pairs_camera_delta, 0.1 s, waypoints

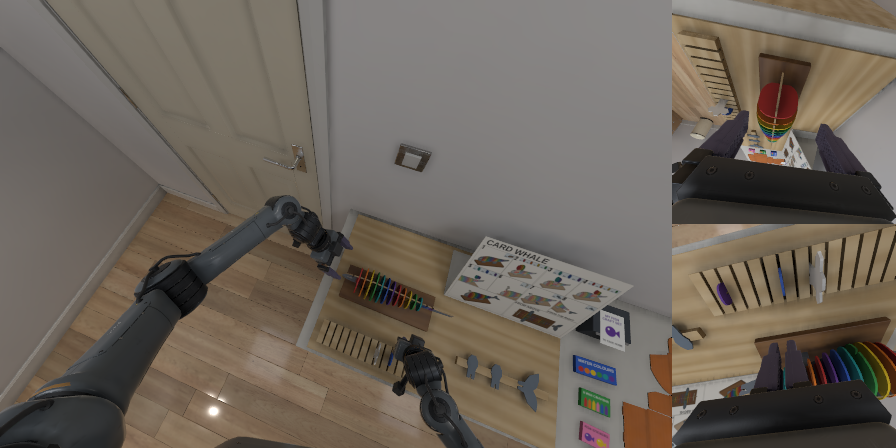R 218 367 809, 10 16 98, -93 -34 14, 11. L 19 119 843, 49 52 70, 38 -85 37, 94. Base. Camera 1041, 0 -39 -92

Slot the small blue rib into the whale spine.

R: position x=-33 y=+58 z=-5 rotation rx=-0.1 ry=+0.1 rz=+0.2 | L: position x=+0 y=+0 z=+0 rotation rx=+0.3 ry=-0.4 rz=-0.7 | base forward=+0 left=+0 turn_left=+0.0
